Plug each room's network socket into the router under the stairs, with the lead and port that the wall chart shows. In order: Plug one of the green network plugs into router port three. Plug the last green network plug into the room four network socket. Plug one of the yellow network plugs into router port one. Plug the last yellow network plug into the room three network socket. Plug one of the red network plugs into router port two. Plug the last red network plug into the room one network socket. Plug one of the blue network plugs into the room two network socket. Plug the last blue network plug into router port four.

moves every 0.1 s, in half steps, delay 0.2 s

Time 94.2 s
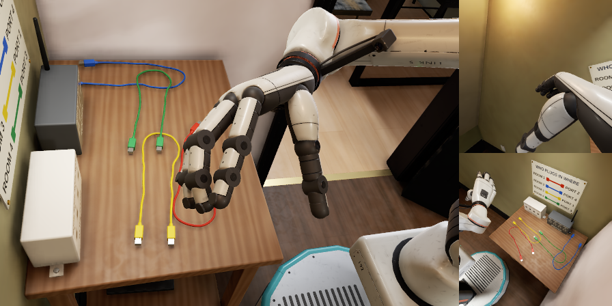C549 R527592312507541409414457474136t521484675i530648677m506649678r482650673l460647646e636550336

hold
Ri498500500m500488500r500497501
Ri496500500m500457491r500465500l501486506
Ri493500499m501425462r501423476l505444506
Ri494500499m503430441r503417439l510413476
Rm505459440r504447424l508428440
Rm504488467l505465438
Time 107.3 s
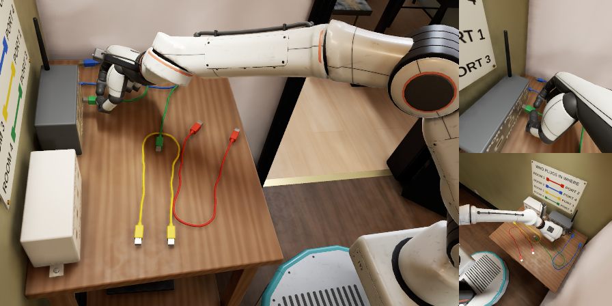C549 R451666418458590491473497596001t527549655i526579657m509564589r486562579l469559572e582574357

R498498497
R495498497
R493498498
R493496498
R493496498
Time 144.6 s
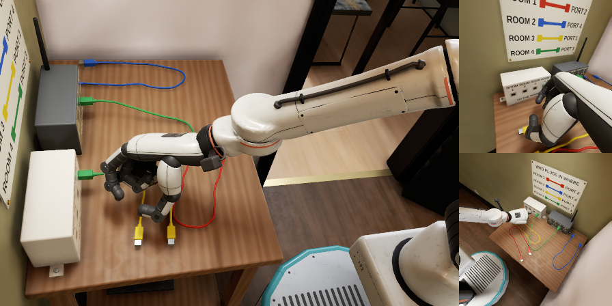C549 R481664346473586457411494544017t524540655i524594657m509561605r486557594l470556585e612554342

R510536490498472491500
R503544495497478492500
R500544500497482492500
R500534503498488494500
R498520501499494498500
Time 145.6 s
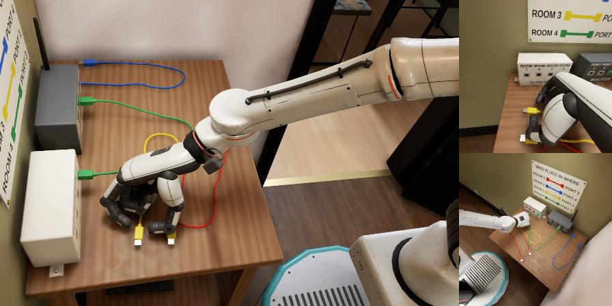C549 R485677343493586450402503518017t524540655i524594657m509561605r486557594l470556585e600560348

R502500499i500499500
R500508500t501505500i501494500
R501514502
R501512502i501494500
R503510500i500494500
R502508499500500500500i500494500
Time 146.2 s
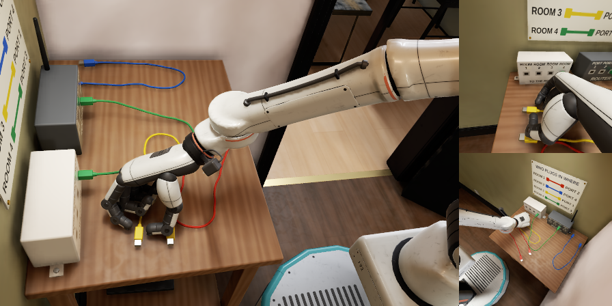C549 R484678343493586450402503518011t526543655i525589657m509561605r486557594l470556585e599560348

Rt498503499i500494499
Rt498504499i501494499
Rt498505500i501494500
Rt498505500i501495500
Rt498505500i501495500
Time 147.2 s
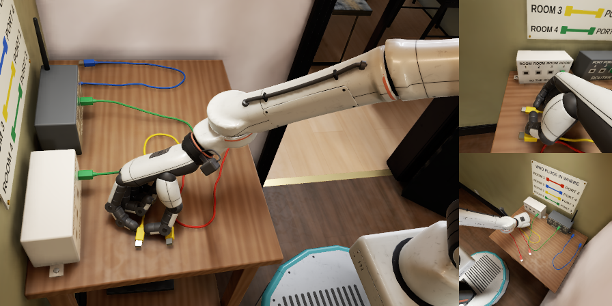C549 R484679343494586450402504518002t527547655i526579657m509562603r486557592l470556583e599560348

Rr500500496
Ri503484491m500500496r500501496l501501497
Rm500500496r500501496l500501497
hold
Rm500500496r499501496l500501497
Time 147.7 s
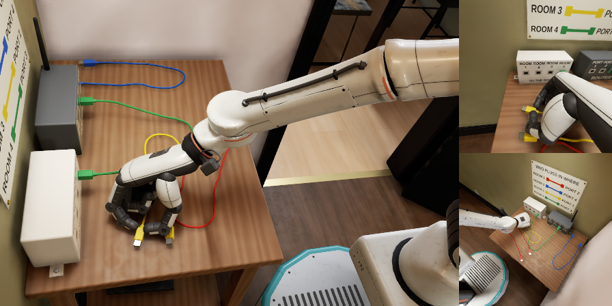C549 R484679343494586450402504518002t527547655i526578657m509562597r486557586l470557578e599560348

Rm500500496r499501496l500501497
R503498500500502503500
R503488500501504504500m500501497r500502498l500501498
R501468504502508509500
R501450507503510510500t499513494i503488493m500502498r500502499l500501499
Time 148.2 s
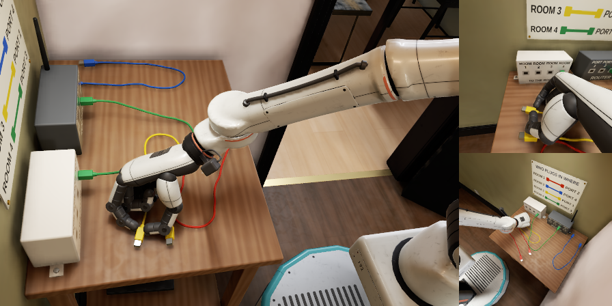C549 R484678343493586450402503520002t527547655i526578657m509562590r486559580l469559573e600560348

R500438510504514512500t498508496i502492495r499502498
R498438514504516512500t498508497i501492496
R494448525503522510500t498509496i500491495r499501499
R489462537502526509500t499510495i501490494
R482478548501530504500t500512495i503488493
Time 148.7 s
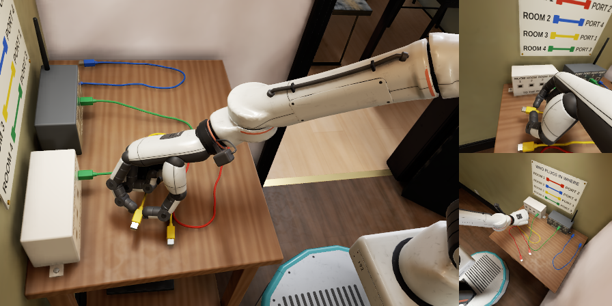C549 R483665347478586454405493532003t526547655i526579657m509564588r485561579l469560572e609555344

R477490559501534502500t500514494i503487492
R474496564501538502500t500515493i503485491
R474498564501538502500t500517492i502484490
R471498564501538502500
R470498565501538502500
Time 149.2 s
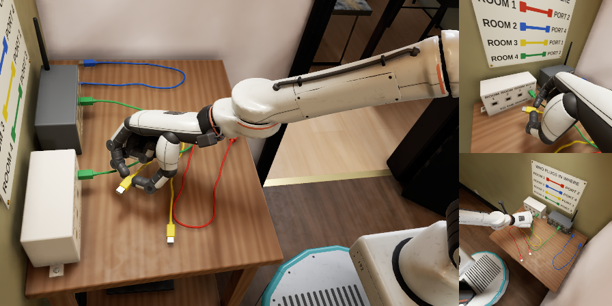C549 R475661364461586466422490562002t526548655i526579657m509564588r485561579l469560572e611555343

R472498565500538500500
R471494564499538498500
R470494565499540498500
R470496565499540498500
R470498562499538498500
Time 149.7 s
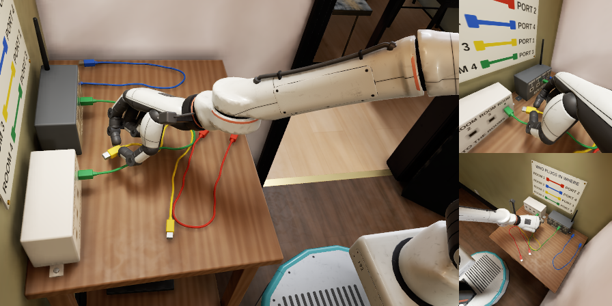C549 R467661383452586480449492586002t526548655i526579657m509564588r485561579l469560572e603558345

R471500556496536498500
R472508545495534497500
R475516533495530497500
R478522515496522495500
R482522504496516495500
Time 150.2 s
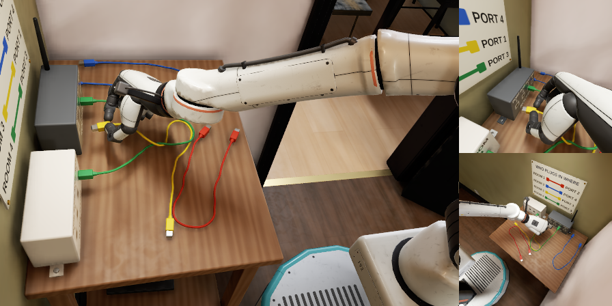C549 R460663396450586490476497597002t526548655i526579657m509564588r485561579l469560572e594562347

R489516499498512497500
R494510499499508498500
hold
Rt500513495i502487493
Rt500508496i502492495
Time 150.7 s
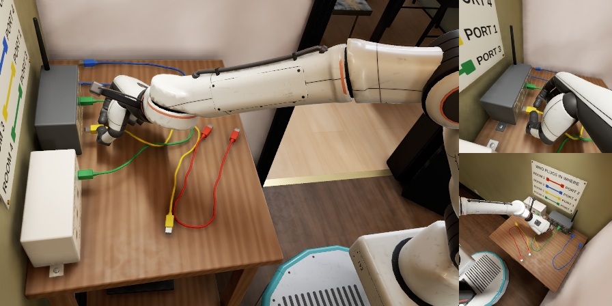C549 R456668397452588493488501599002t526548655i526579657m509564588r485561579l469560572e586568347

Rt500507497i502492496
hold
hold
hold
R500498500500500503500
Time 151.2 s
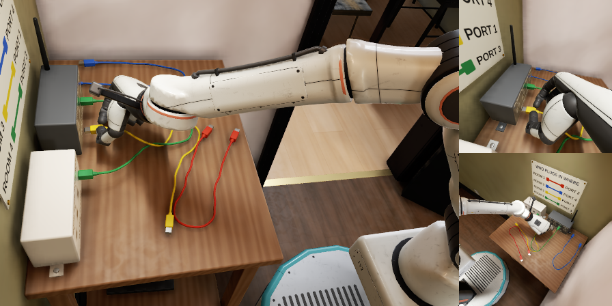C549 R456668397452588493488501599003t527547655i527579657m509564588r485561579l469560572e586568347

R499496498498500507500
R499496498496500511500
R499496498494500512500
R496496498496500511500
R493498498
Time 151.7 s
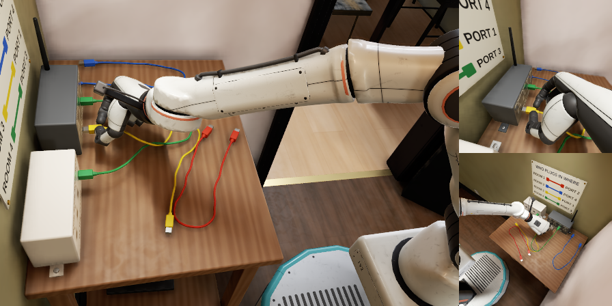C549 R455667397447585492488502599003t527547655i527579657m509564588r485561579l469560572e587567348

R493498498
R493498498
R493496498
R492498496
R491498495t500509496i501491495
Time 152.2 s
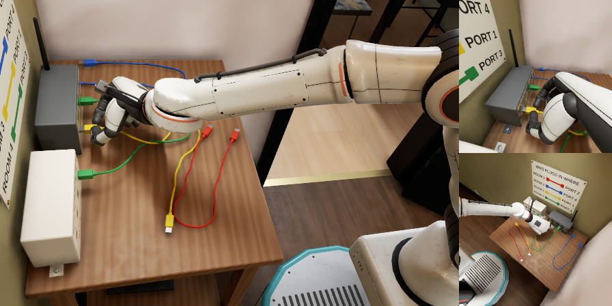C549 R453667397444583491488503599003t526547655i527579657m509564588r485561579l469560572e586568348

R489500496t501511495i501489494
R488500494t502513495i502488493
R488500494t502514494i503486492
R487498493t503516493i503485491
R484498492i503484491
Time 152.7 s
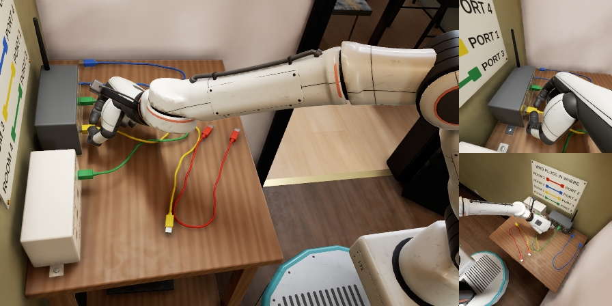C549 R451667396444583491488503599002t524548654i526579657m509564588r485561579l469560572e585569348

hold
R488500494t505516493
hold
hold
R498500497
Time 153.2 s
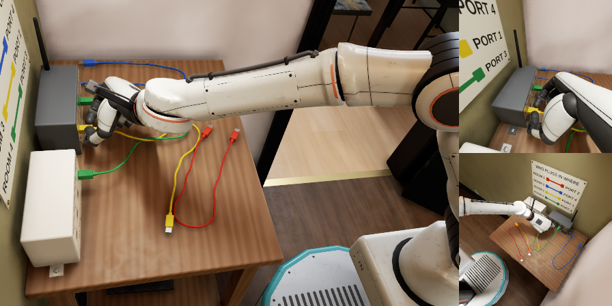C549 R450667396444583491488503599002t524548654i526579657m509564588r485561579l469560572e584570348

R500500497
R503500498
R506500498
R506500498
hold
hold
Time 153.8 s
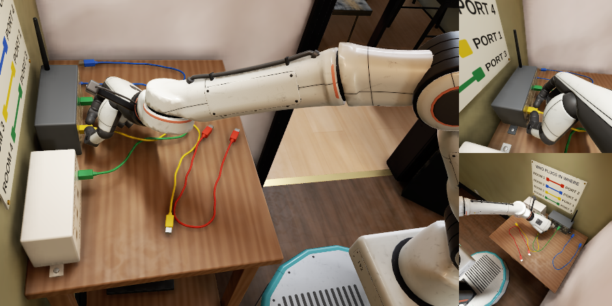C549 R450667395444582491488503599002t525548655i526578657m509564588r485561579l469560572e584569348

R502500499t502509497i501492496
Rt499500500i500499500
R499500498t500499500i500501500
Rt500498500i500502500
Rt501497500i500503500
Rt501497500i500503500
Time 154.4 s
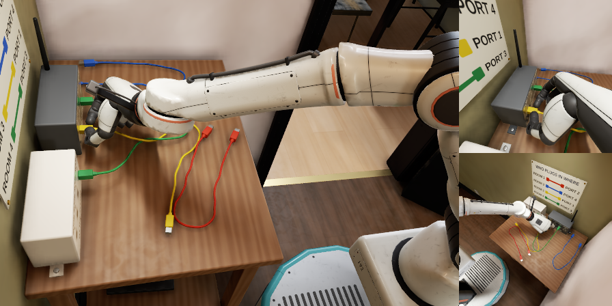C549 R450667395444583491488503599004t524547654i526579657m509564588r485561579l469560572e584569348

R502498499t500495500i499509499m500498506r500498505l501498504
Rt499499500i499505499m500498510l500499505
R506490501t499496500i499507499m500498512r500497509l500498506
R506484501501498502500t499499500m500500509r500499506l502496505
R510476500502496503500t500501500m500500507l502497505
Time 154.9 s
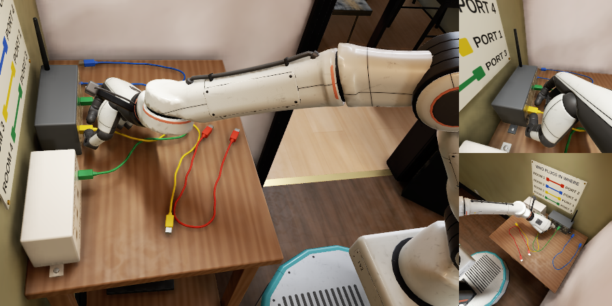C549 R450667395445583491488503599011t525542654i525587656m509562596r485559584l468559576e584570348

R516472495502494503500t500502500m500500503r500500503l501498504
R526474487504488502500m500500503r500500503
R533480477506480501500r500500503l501500503
R541492465506472498500r500500503
R547500456508468497500
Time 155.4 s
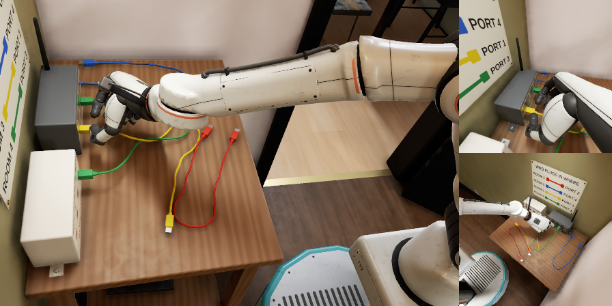C549 R455661392444582488478499598012t524543654i525591656m509561605r486558591l469555583e592564346

R550504450508464497500
R550506448506462498500r500499501
R552508449503462498500
R550508450503466498500
R539508462502474499500
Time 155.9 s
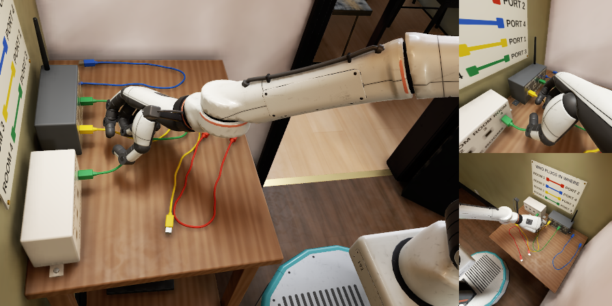C549 R468662378452584476447494585012t524543654i525591656m509562605r486557594l470555584e604557344

R528508471500480500500
R524510476500482500500
R523506477499484498500
R529508469500480497500
R541508458500472497500
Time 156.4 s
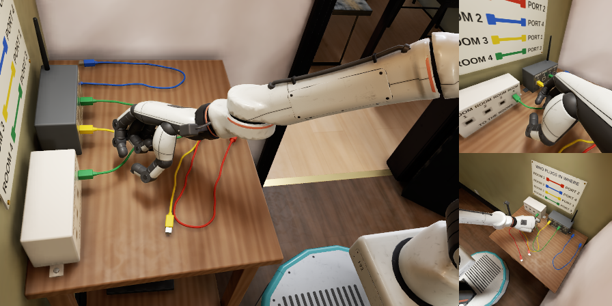C549 R476663370457585469433493574012t524543654i525591656m509562605r486557594l470555584e610555344

R550510450500466497500
R550508448500464497500
R548508447499462496500
R548510447499462496500
R544514453499462496500
